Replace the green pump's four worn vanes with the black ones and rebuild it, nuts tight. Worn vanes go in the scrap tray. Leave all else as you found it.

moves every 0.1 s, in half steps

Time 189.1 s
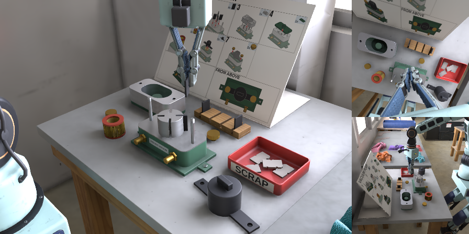C531 R497591444501600501598499478002e432488398

R434512476498456503500
R458522484499472502500
R478522493499486502500
R492516497
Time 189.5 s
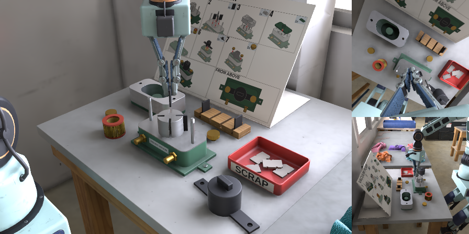C531 R489594441500600500600500497002e429485390

R500510500
hold
R500500500
hold
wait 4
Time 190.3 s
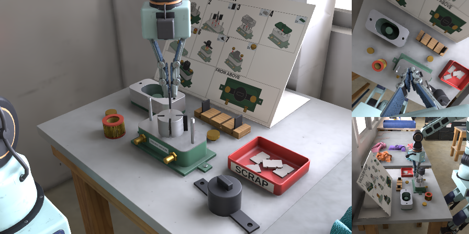C531 R489595441499600500600501496002e430485391

R500504500498500499500
R499510502
R499520502498498499500
R500528500
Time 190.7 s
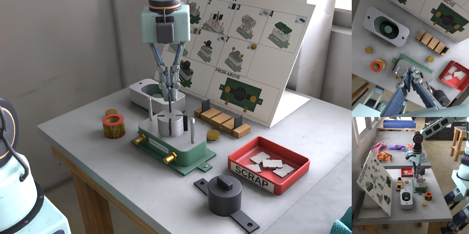C531 R489598441500600499600500497002e430485393

R500532500
R500532500
R501530498
R499526497
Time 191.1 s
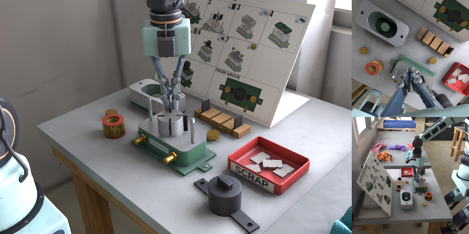C531 R489605441500600499600500497002e431487396

R501518496
R501510496
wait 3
R500500500500500500500
hold
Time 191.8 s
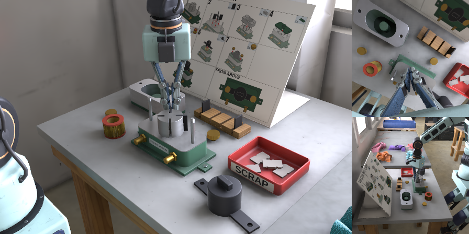C531 R489607441500600499600500497002e432487397

hold
hold
R500500500500500500510
R500500500500500500508
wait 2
